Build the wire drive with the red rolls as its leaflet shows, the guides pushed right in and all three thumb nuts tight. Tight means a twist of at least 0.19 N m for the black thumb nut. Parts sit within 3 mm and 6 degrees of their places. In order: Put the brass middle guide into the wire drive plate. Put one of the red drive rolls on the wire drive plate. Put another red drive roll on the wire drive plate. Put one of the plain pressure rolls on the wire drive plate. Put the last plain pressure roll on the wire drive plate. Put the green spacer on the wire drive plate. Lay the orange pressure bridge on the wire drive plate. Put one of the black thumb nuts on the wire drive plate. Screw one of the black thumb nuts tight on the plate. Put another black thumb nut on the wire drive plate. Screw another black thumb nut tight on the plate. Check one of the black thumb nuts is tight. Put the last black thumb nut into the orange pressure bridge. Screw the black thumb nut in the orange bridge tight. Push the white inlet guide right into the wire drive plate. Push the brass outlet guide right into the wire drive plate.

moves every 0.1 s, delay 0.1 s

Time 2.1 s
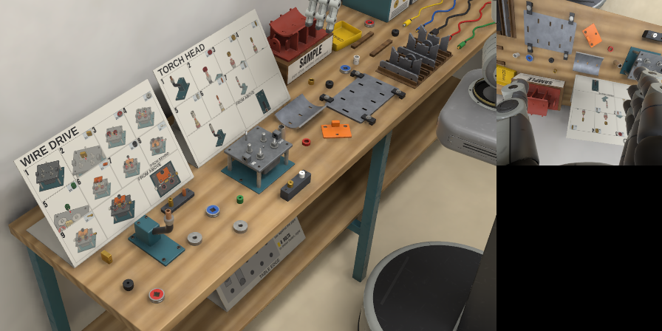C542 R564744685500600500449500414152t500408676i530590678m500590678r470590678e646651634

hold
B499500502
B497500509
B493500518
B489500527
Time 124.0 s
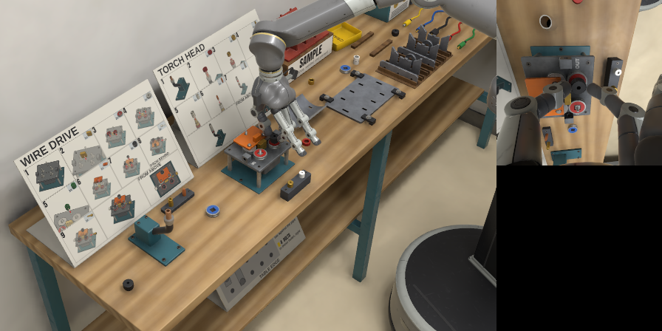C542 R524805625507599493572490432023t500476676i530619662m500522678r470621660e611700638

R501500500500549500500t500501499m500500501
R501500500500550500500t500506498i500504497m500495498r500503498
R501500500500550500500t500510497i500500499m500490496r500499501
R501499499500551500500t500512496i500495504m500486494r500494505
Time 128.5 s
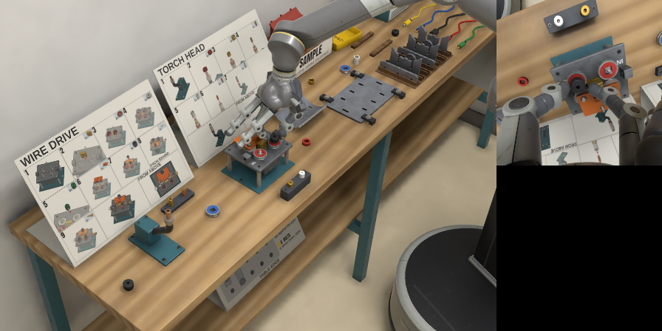C542 R524804625491599494418489444028t500473676i530624657m500525678r470624658e618689625

R499500500500450499500
R499500500500451499500
R499500501500450500500
R500501500500450500500
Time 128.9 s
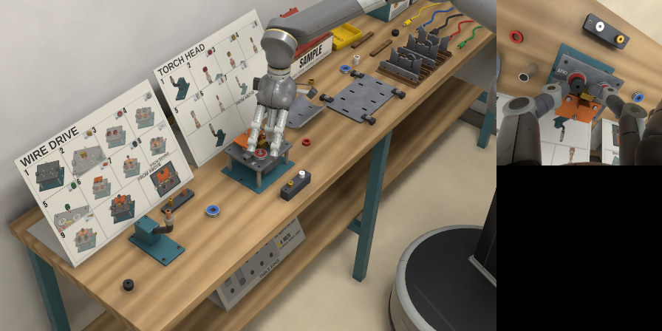C542 R524804625498599490480490402028t500473676i530624657m500525678r470625657e615693633

R500502500500450500500
R499503500500450500500
R500503500500454499500
R500502500500472499500
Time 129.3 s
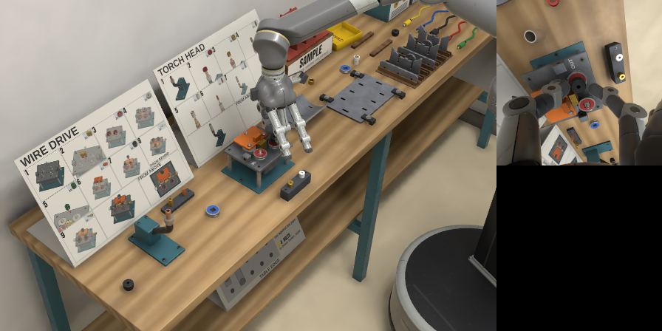C542 R524804625505599491555490417028t500473676i530624657m500525678r470625657e612698638

R500501499500491500500
hold
hold
hold
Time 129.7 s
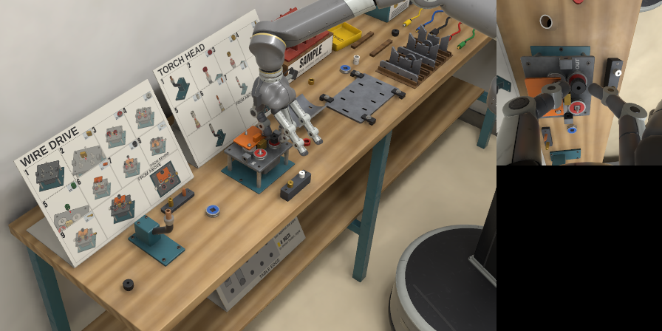C542 R524805625508599493574490433028t500473676i530624657m500525678r470625657e611700639

R500500500500501500500t500505500m500496500
R500500500500505500500
R500500500500523500500t500506500m500496500
R501499500500541500500t500500499m500496500
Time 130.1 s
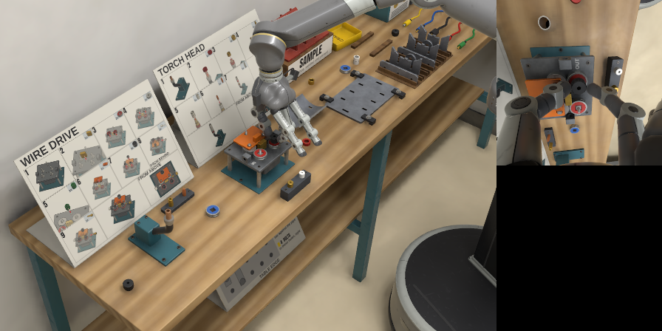C542 R524805625507599493568490427023t500476676i530624657m500522678r470625657e611700638

R501499500500549500500t500503499i500499501m500497499r500499501
R501499500500551500500t500507497i500495505m500492497r500495505
R501500500500550500500t500511496i500493506m500487495r500493506
R501500499500550501500t500511496i500493506r500493506
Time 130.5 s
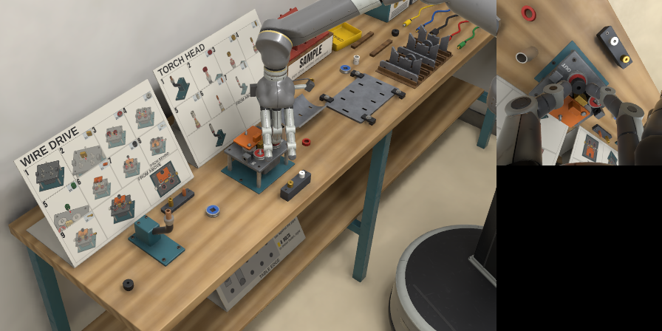C542 R524805625501599490500490401020t500476676i530622659m500520678r470623659e613696636

R501499499500550501500i500492506r500492506e507487481
R501499499500550500500i500492506r500492506
R500499499500550500500i500492506r500492506
R500499499500549500500i500492505r500492505
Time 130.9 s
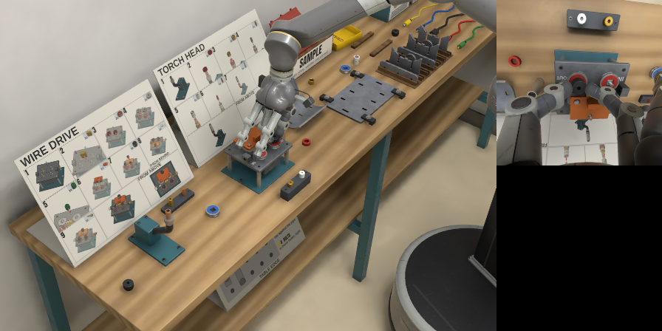C542 R524805626493599493430490429019t500477676i530613667m500520677r470613666e616690628

R500499499500549500500i500492505m500488496r500492505
R500500498500550500500i500495503r500493504
R500500499501550500500i500494503r500493504
R499500499501550500500
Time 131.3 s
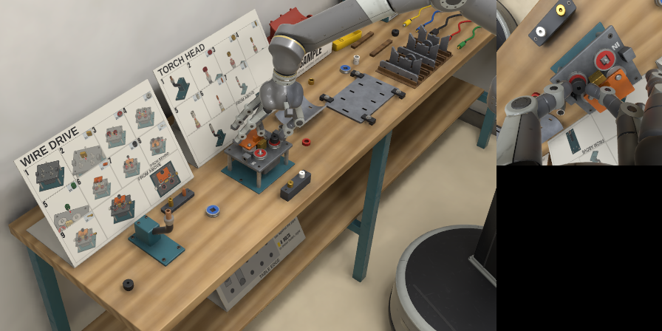C542 R524805625490599499401490498019t500477676i530605672m500520677r470604672e618690618

R499500499500550500500i500496502r500495502
R499499499500550500500t500510497i500496502r500496502
R499500499501550500500e498518473
R499500499501550500500i500496502r500496502
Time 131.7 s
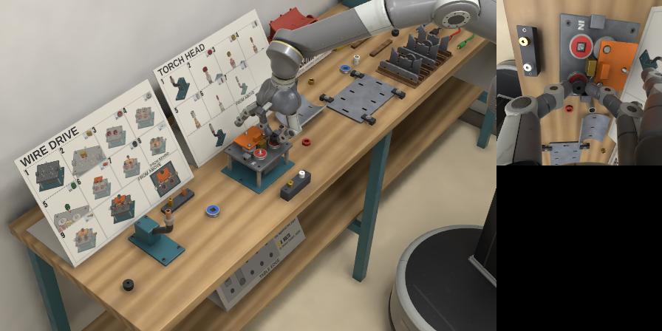C542 R524805625493600507427490568019t500477676i530599675m500519677r470598675e618694607

R499500500500550500500
R499500500500550500500
R499500500500550500500
R499500500500550500500
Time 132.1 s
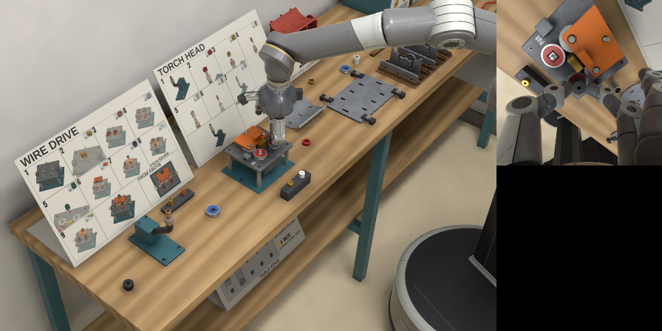C542 R524805625499599510496490599019t500477676i530596676m500520678r470595676e616703598

R499500501500550500500
R499500501500546500500
R500500501500528499500
R500500501500509499500
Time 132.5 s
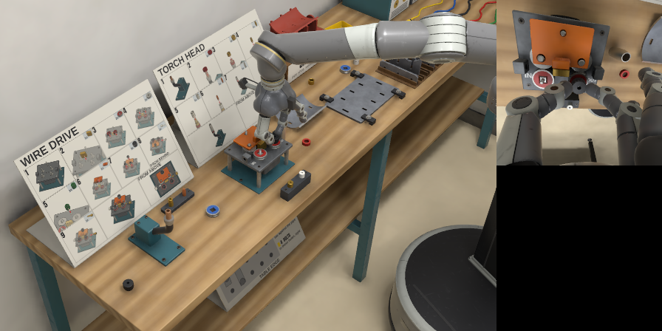C542 R524805625506599508562490578019t500477676i530596676m500520678r470595677e613711596

R500500501500501500500
hold
R500499501500496500500t500507498i500499500m500490497
R500498501500478500500t500502499m500497499
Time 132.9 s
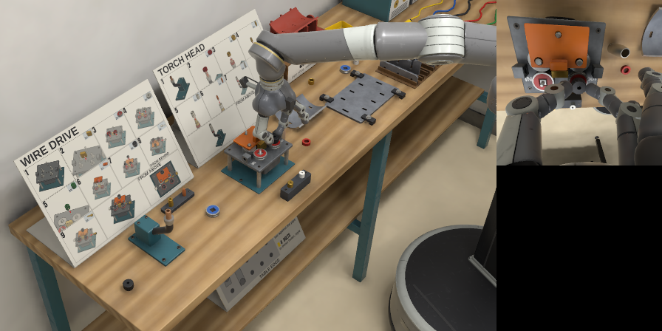C542 R524805625507599508563489577019t500477676i530596676m500520678r470595677e612713596

R501496500500459500500t500499500i500501500m500501500
R501496500500451500500t500498500i500501500m500502500
R501498500500449500500t500497500m500504500e508480503
R501500500500450500500
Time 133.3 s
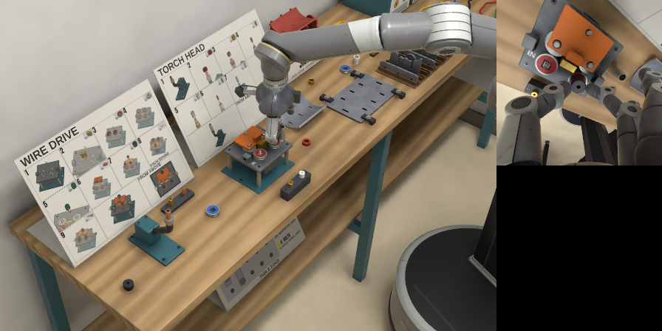C542 R524804625501599511507489599022t500476676i530597676m500521678r470595677e615706597

R501500500500450500500t500498500
R501499501500450500500i500509495m500502500r500510495
R501499500500450500500i500516491r500517491
R500500500500450500500i500520487r500522486
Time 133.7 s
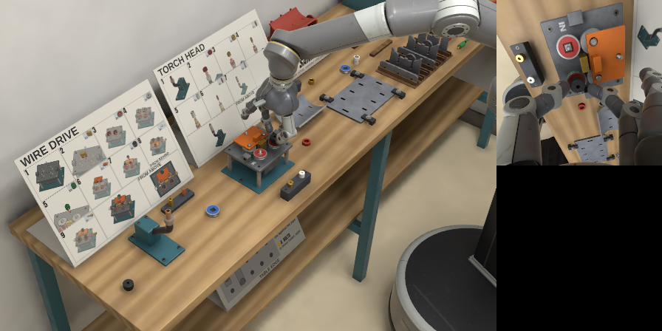C542 R524804626493599508436489576027t500473676i530601674m500524678r470599674e618697602

R500500500499450500500i500518487r500519487
R500500501499450500500
R500499501500450500500i500508493r500508493
R500499500500450500500m500501501
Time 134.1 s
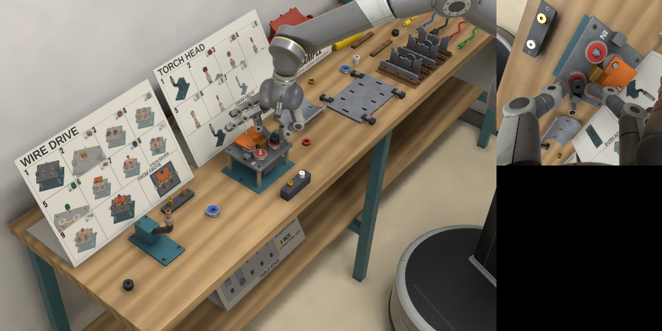C542 R524804625489599501401489508027t500473676i530621660m500524677r470621660e619690613

R500500500500450500500
R500500501500450500500i500502499r500502498
R500500501500450499500
R500500501500450499500
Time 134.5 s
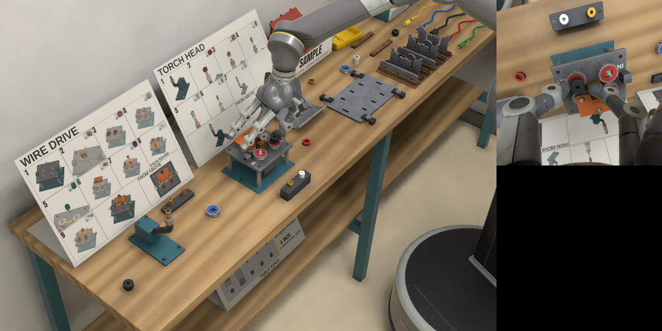C542 R524804625492599494424490436028t500473676i530625657m500525678r470624657e618689624

R499500501499450500500
R499500501499450500500e493510516
R500500500500450500500
R500501499500450500500
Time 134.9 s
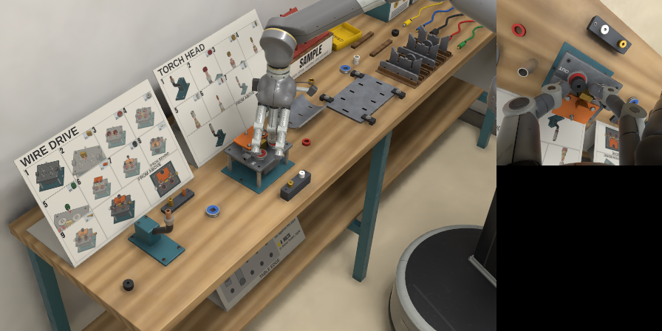C542 R524804625499599490491489401028t500473676i530625657m500525678r470624657e615692633

R499502500500450500500
R499503501500450500500
R500503499500454499500
R500502499500472499500
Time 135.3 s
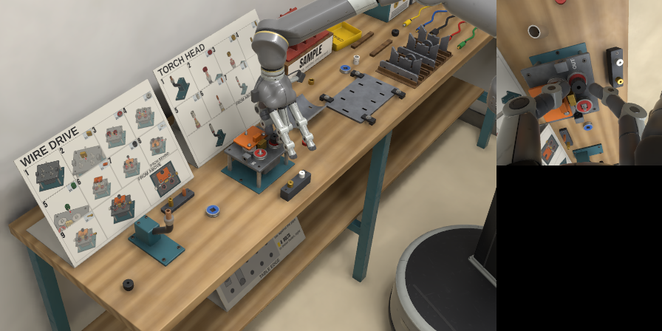C542 R524805625506599492563490423028t500473676i530625657m500525678r470624657e612698638

R500501499500490500500
R500500500
Rt500499500
R500500500500501500500t500505500m500495500
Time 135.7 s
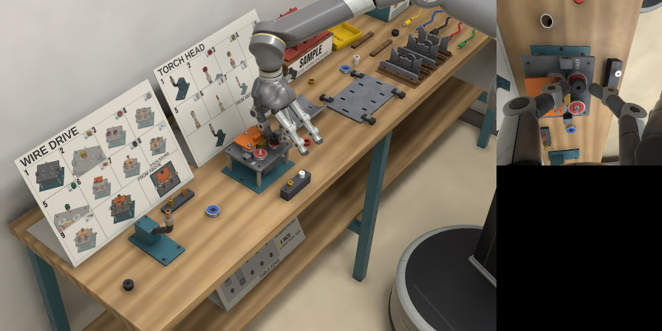C542 R524805625508599493575489435028t500473676i530625657m500525678r470624657e610700639

R500500500500502500500m500494500
R500500500500506500500t500505500m500494500
R501500500500523500500t500500499m500498500
R501500500500541500500t500504498i500499501m500494497r500499501
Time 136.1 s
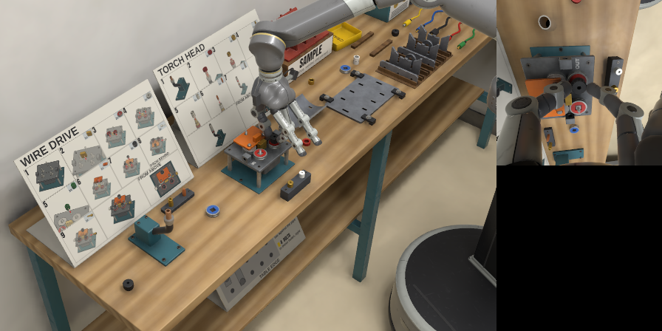C542 R524805625507599492568489428022t500476676i530625657m500521679r470624657e610700638

R501500500500549500500t500508497i500496504m500488495r500495504
R501499500500550500500t500511496i500492506m500485494r500493506
R501499500500550500500i500492507r500492506
R501499500500550500500t500510497i500492506r500492506
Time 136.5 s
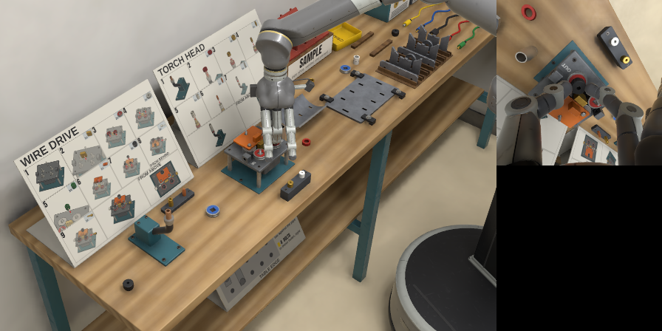C542 R524805625500599490501490401019t500477676i530619662m500519678r470619661e613695636

R501499500500550500500i500492506r500492506
R501499499500550500500i500492506r500492505
R500499499500550500500i500497502r500492505e506493475
R500499499501550500500r500492505
